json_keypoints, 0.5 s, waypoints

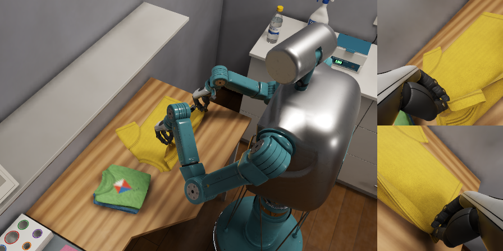R 452 -155 46, -26 0 -97, 97 0 -26, 0, tips 12 44 122, 22 51 124, 3 56 125. L 473 120 99, -27 0 -96, -96 0 27, 0, tips 14 -46 122, 23 -54 125, 5 -54 125. Base. Camera 12 896 1272, 28 -58 -76, -88 -48 4
{"right": {"points": [482.3, -155.1, 162.3, 441.9, -155.3, 48.8, 461.2, -155.3, 43.7], "thumb": [12.1, 44.5, 121.6], "index": [21.8, 51.3, 123.7], "middle": [3.1, 55.7, 124.6]}, "left": {"points": [505.3, 119.8, 214.7, 463.8, 120.0, 101.6, 483.1, 120.0, 96.3], "thumb": [13.9, -45.7, 121.6], "index": [23.1, -53.8, 125.1], "middle": [5.0, -53.9, 125.1]}, "base": [0.0, 0.0, 0.000]}

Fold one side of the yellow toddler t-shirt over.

{"right": {"points": [488.3, -154.5, 160.0, 444.9, -155.2, 47.7, 464.1, -155.2, 42.0], "thumb": [19.2, 69.6, 108.3], "index": [19.6, 34.6, 115.4], "middle": [4.6, 45.2, 119.5]}, "left": {"points": [520.7, 120.0, 207.5, 477.0, 119.7, 95.3, 496.2, 119.9, 89.6], "thumb": [18.7, -71.7, 107.4], "index": [19.3, -33.9, 115.1], "middle": [5.1, -42.6, 118.9]}, "base": [-0.1, 0.1, 0.000]}
